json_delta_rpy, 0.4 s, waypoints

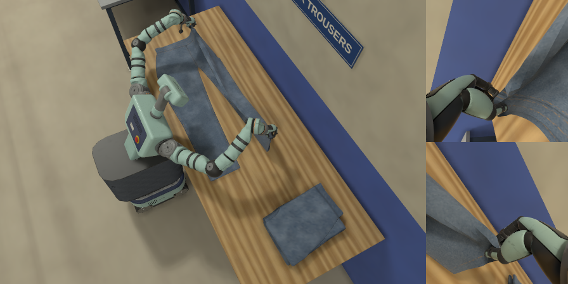R 687 -426 180, 9 -19 -98, 100 1 9, 0, tips 15 28 105, 18 42 105, 3 40 107. L 646 554 120, 8 31 -95, -100 -1 -8, 1, tips 16 -35 104, 17 -52 103, 4 -45 108. Base. Camera 102 -1025 1710, 17 41 -90, 90 -43 -3

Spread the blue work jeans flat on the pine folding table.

{"right": {"position": {"x": -20.1, "y": 0.6, "z": 9.6}, "rotation": {"roll": 1.1, "pitch": -0.6, "yaw": 0.0}, "thumb": {"thumb_x": 2.8, "thumb_y": 36.0, "thumb_z": -19.0}, "index": {"index_x": -2.1, "index_y": -21.0, "index_z": -11.8}, "middle": {"middle_x": 1.4, "middle_y": -13.6, "middle_z": -8.2}}, "left": {"position": {"x": -12.8, "y": -1.1, "z": 6.1}, "rotation": {"roll": -1.4, "pitch": -0.7, "yaw": -0.1}, "grip": 0.00, "thumb": {"thumb_x": 1.5, "thumb_y": -29.0, "thumb_z": -16.8}, "index": {"index_x": -0.4, "index_y": 10.4, "index_z": -4.1}, "middle": {"middle_x": 0.9, "middle_y": 18.7, "middle_z": -10.9}}}
